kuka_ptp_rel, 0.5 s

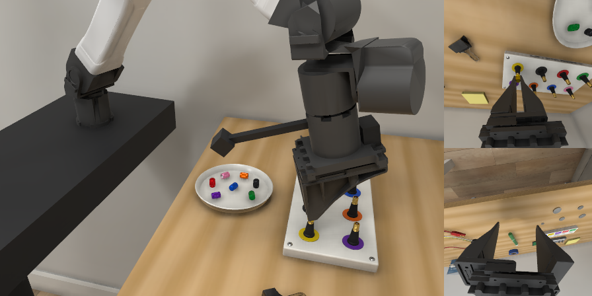R joints -13 -4 133 29 77 -3, 338 -325 75, 40 14 -91, 9 98 19, 75. L joints 17 40 76 52 99 37, 493 163 58, 24 8 -97, -36 93 -1, 9. Camera 523 -261 392, -30 81 -50, 94 34 -1

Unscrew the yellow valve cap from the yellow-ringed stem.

L: PTP_REL {A1 0.17, A2 5.62, A3 -10.11, A4 18.96, A5 5.59, A6 61.83}
L: GRIP(4.6)
